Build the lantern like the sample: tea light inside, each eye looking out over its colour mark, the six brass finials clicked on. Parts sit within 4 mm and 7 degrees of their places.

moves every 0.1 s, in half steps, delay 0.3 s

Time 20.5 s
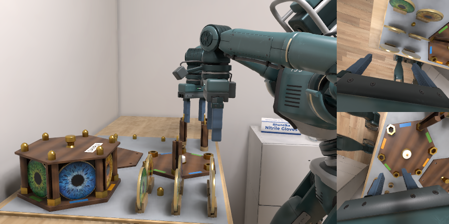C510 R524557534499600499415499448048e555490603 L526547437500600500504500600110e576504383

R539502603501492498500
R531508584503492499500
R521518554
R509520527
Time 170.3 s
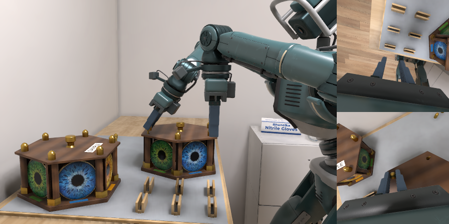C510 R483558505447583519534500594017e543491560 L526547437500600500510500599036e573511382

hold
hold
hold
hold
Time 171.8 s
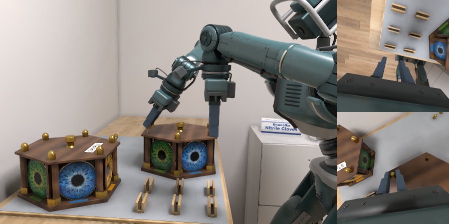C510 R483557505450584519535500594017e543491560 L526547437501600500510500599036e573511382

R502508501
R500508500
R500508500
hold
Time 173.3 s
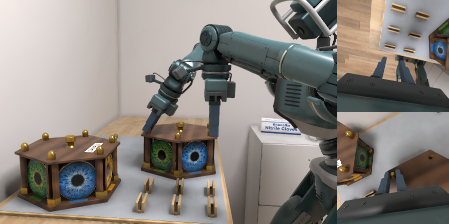C510 R483561505451586517534501594017e542494560 L526547437500600500510500599036e573511382

R500528500
R498502499500500500500
R500502500499500497500
hold
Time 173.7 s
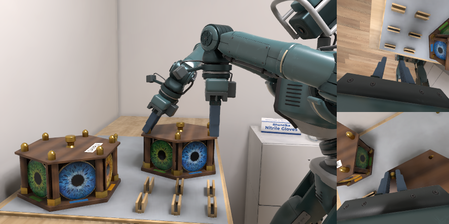C510 R482561505450585518535501594017e542494560 L526546437500600500510500599036e573511382

hold
hold
hold
hold
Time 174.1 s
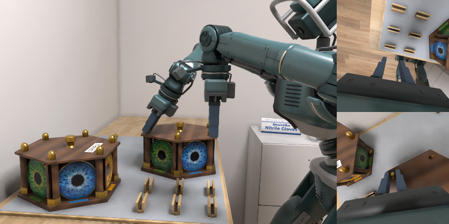C510 R482561505451585518535501594017e542494560 L526547437501600500510500599036e573511382

R500500500499500497500
R500498500
hold
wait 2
R500500500
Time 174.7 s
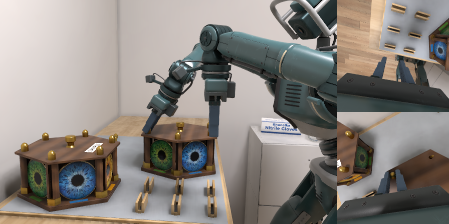C510 R482561505452586517535501594017e542494560 L526547437501600500510500599036e573511382

R500502500500500500510
R500502500500500500509
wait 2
R502498501
R502484501
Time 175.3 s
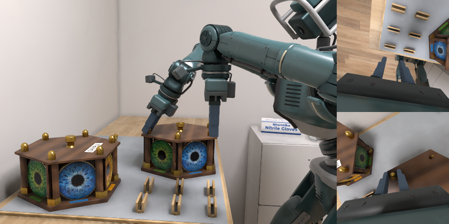C510 R482561505452586517535501594026e542494560 L526547437501600500510500599036e573511382

R499464502500500500510
R494438513
R488430530
R476462559502500501500
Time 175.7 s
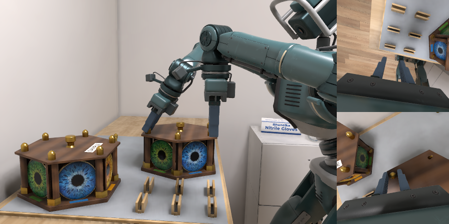C510 R483559505452586517535501594027e542493560 L526547437501600500510500599036e573511382

R466506584
R462534597
R462538597501500503500
R464540594
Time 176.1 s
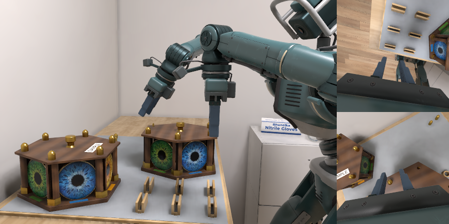C510 R478550516451586518535500594036e544489570 L526547437500600500510500599036e573511382

R464540594
R462542597e507522554
R462540597501500503500
R464538594
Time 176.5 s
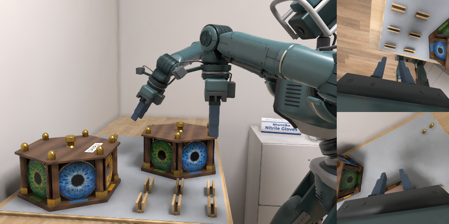C510 R469558537450585518534500594036e544494583 L526547437500600500510500599036e573511382

R465540596
R463538595501500503500
R462538597
R464538594
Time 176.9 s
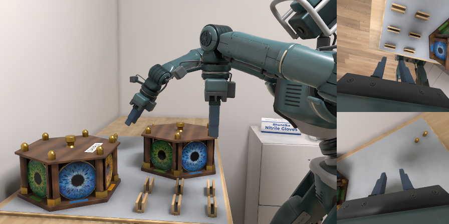C510 R461566557449584518534500594036e546500593 L526547437500600500510500599036e573511382

R463540595
R464540594501500503500
R465536587
R474526568
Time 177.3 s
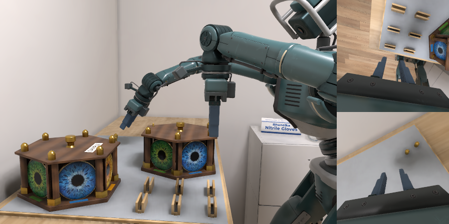C510 R453575578449584518534500594036e547508599 L526547437500600500510500599036e573511382

R483518545
R491508523
hold
hold
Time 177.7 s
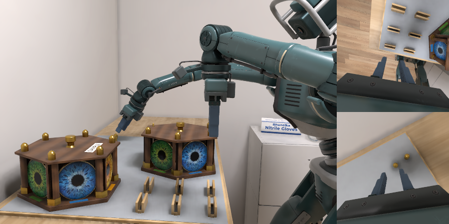C510 R447580592448583519534501594036e546514601 L526547437501600500510500599036e573511382

hold
R492510503
R484522506502500501500
R479532507
R476534508
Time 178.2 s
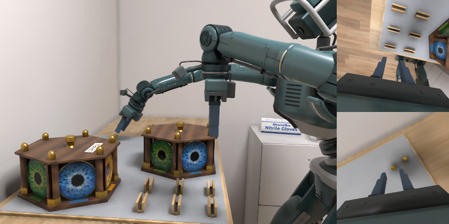C510 R447581593447583519534501594036e546516601 L526547437501600500510500599036e573511382

R479534507
R484528506
R491516505
R497504501499500502500
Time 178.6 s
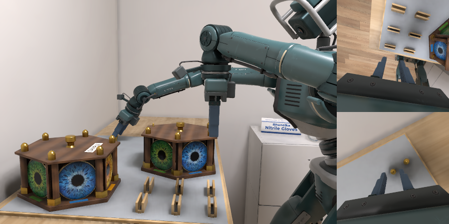C510 R442588595447583519534500594036e543524594 L526547437501600500510500599036e573511382

hold
R500498500500500500464
hold
R500500500
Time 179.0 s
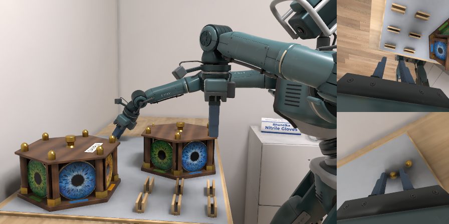C510 R440591596447582519534501594036e542526592 L526547437501600500510500599036e573511382

hold
hold
hold
hold
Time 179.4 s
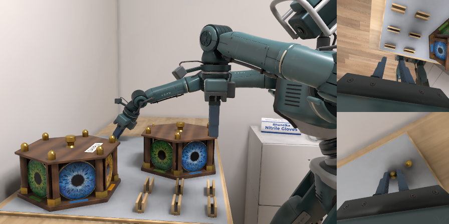C510 R440590596447583519534500594018e542526592 L526547437501600500510500599036e573511382

hold
R501482498
R507464490
R524452465
R544452437e516430532
R555452422e517424524
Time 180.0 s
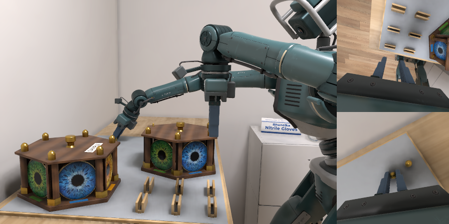C510 R440589595447583519534500594017e542525592 L526547437501600500510500599036e573511382

R560452416e517432515
R561454414
R560454418
R559454415
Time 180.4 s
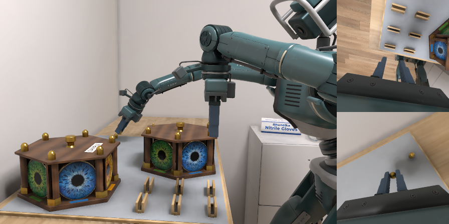C510 R448579584447582519534500594017e545512598 L526547437501600500510500599036e573511382

R558454412
R560454411
R559454415
R559452415e502456468
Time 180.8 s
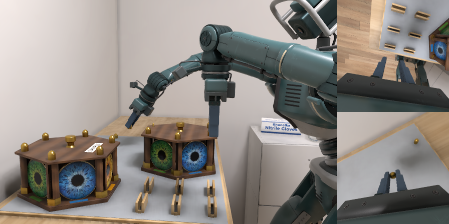C510 R461569567447583519534500594017e548501599 L526547437501600500510500599036e573511382

R559454415
R559456415
R552466425
R533492449
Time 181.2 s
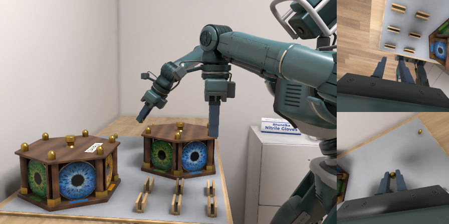C510 R474560549447583519534500594017e549492594 L526547437501600500510500599036e573511382

R516520476
R505524494
hold
hold
